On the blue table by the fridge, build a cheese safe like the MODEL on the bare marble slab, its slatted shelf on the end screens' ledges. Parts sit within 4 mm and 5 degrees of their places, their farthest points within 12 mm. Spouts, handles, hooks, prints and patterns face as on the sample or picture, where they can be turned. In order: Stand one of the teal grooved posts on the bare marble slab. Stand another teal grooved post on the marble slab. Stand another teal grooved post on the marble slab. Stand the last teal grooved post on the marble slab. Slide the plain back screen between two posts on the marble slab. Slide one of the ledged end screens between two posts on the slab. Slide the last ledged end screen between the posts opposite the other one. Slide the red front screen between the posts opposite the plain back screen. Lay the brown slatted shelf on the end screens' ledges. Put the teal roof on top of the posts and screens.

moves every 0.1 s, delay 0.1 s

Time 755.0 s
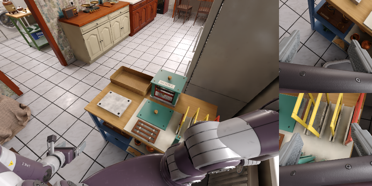C549 R596660318507573568600500491094e573551276 L417664304501574568600499499094e420552261

hold
B501502498
B504507494
R499499500 B508513487
B512519481
L496501501 B516526475
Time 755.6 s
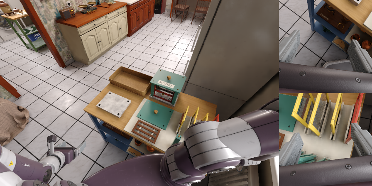C549 R596660318506573568600500491094e573551277 L416664304501573568600500499094e419552261

B520532469
B524537464
B527542459
B529546454
B532549450
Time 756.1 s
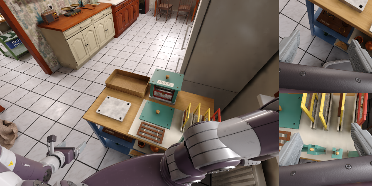C549 R596660318507573568600500491094e575551277 L416664304501573568600500499094e422552260

B535553448
B537555445
B538557443
B538558442
B539559442
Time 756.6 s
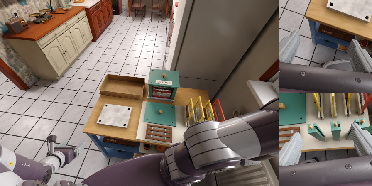C549 R596659318507573568600500491094e576551277 L417664304501573568600499499094e423552259

B539559441
B538558442
B537556444
R500500501 B536554447
B534551449
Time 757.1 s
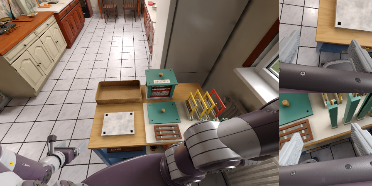C549 R596659318507573568600500491094e577551277 L417664304501573568600499499094e423552259

B531547453
B528543457
B524538462
B521533467
B517528472
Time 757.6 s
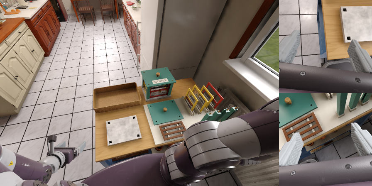C549 R597659318507573568600499491094e576551277 L417664304501574568600499499094e422552260

B514522478
B510516485
B506509491
hold
hold
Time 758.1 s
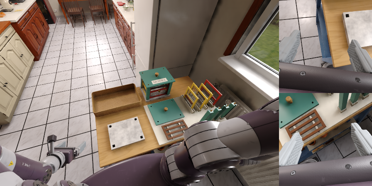C549 R597659318507573568600499491094e575551276 L417664303501574568600499499094e421552261

hold
hold
hold
R501500504499499500500 L492500495500496500500
R505501508499498500494 L485500489500492500500
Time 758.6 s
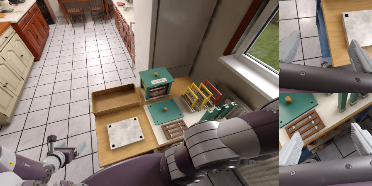C549 R596660318507573568600500491094e573551276 L416664303500573568600499500094e420552261

R508502511499496500500 L478500483500488500500
R510502513498495500488 L471500477500484500500
R512503517498495500500 L468500473500482500500
R514503519498494500493 L468500471499481500500
R516504521497493500500 L469500470499481500500
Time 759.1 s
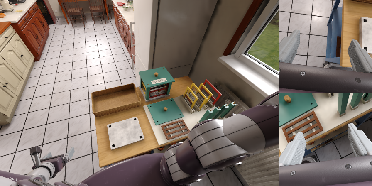C549 R601661325501575566600500498082e577553281 L404664294485573567597499523094e416553254

R517505523497492500493 L471500469499481501500
R518505524497492499500 L474500466499481501500
R518504524496492499493 L476499464499481500500
R518504523496493499500 L479499462500481500500
R518504523497493499495 L482500461500480500500
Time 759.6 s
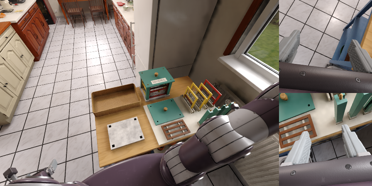C549 R611664338492580560599500513061e584557291 L390664276463573557583499555094e415552243

R516504521498493499500 L485500460499480500500
R515504519498494499496 L487500459499481500500
R512503517498495499500 L488500459499482500500
R510502514498495499500 L489500461499482500500
R508501510498497499500 L492500469499486500500
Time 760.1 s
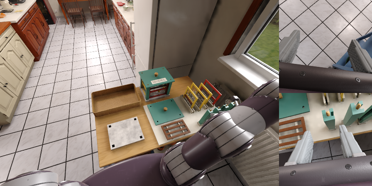C549 R619666349485583554597500526052e590564299 L382664255446573541559498581094e417552232

R505500508499498499500 L495500478499491500500
R502499505 L497500489499495500500
R500499501500500499497
R500499500500500500497
R499499500
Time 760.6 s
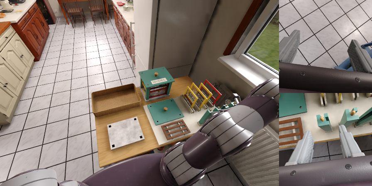C549 R622667353484584552596500529049e591566301 L380664245440573532546499589094e419552229

hold
L499500499
hold
L499500500
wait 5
R499498500
hold
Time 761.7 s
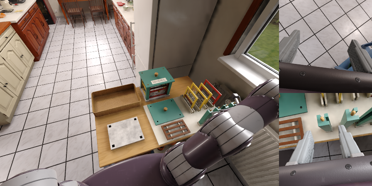C549 R622667353484584552596500529049e591567301 L380664245440574531546499589094e419552229

R499499500
hold
R498503502
R496508506500500499500
R493515510
R491521514501499499500
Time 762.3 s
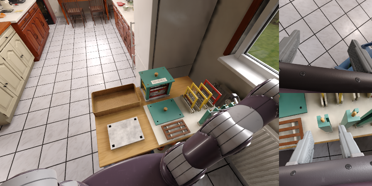C549 R622669354484584552596500529049e592568302 L380664245440574531546499589094e419552229

R492525517
R493526517500500499500
R494524515
R495520513
R496516510
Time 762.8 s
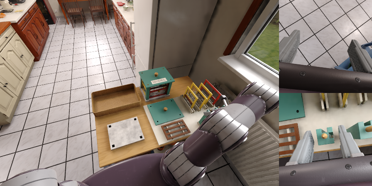C549 R618682362485584552595499530049e593577310 L380664245440574531546499589094e419552229

R497512508
R497508505
hold
hold
hold
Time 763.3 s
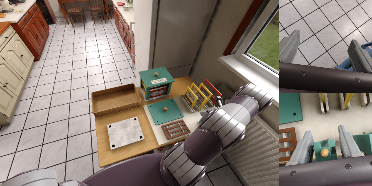C549 R617688366485584552595499530049e594583313 L380664245440574531546499589094e419552229

R500499500500500500461
hold
hold
hold
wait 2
R499489500
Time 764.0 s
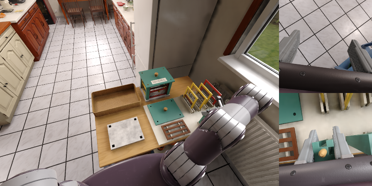C549 R617688366485584552595499530030e594583313 L380664245440574531546499589094e419552229

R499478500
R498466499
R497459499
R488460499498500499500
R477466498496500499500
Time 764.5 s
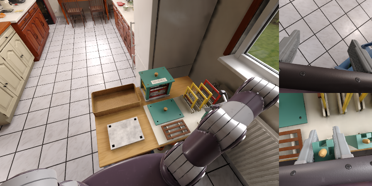C549 R616673366486584552595498530030e590573310 L380664245440574531546499589094e419552229

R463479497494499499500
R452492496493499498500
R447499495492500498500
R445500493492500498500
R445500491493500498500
